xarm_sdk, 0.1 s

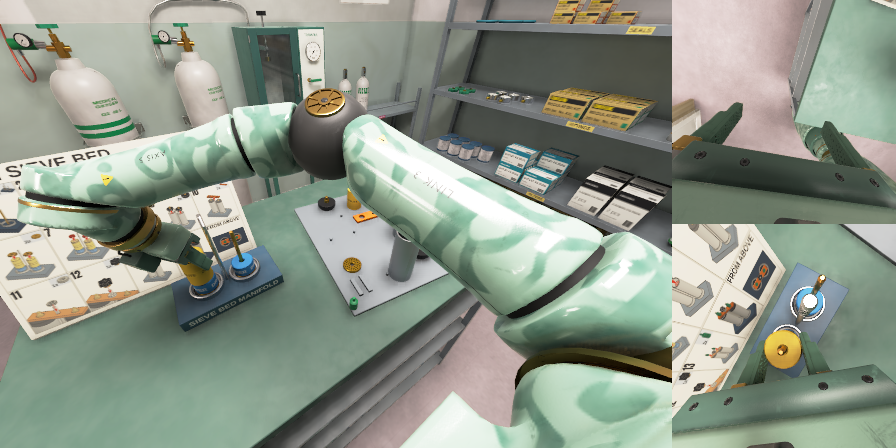R 562 2 114, 25 -30 -92, -75 -66 1, 43. L 409 407 232, 0 0 -100, 0 -100 0, 110. Base. Head -34 40. Camera 163 -47 459, 63 -43 -65, -56 -83 0
right.set_servo_cartesian([561.9, 2.3, 114.4, 179.6, -22.8, -48.9])
right.set_gripper_position(331)
left.set_servo_cartesian([409.4, 406.8, 232.2, 180.0, 0.1, 0.0])
left.set_gripper_position(850)
base.move(0.0, 0.0, 0.0)
head.move(-34.3, 40.2)

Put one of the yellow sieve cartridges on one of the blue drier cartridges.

right.set_servo_cartesian([561.7, 1.7, 113.8, 179.6, -22.7, -48.8])
right.set_gripper_position(254)
left.set_servo_cartesian([409.4, 406.8, 232.1, 180.0, 0.0, 0.0])
base.move(0.0, 0.1, 0.0)
head.move(-34.2, 40.2)
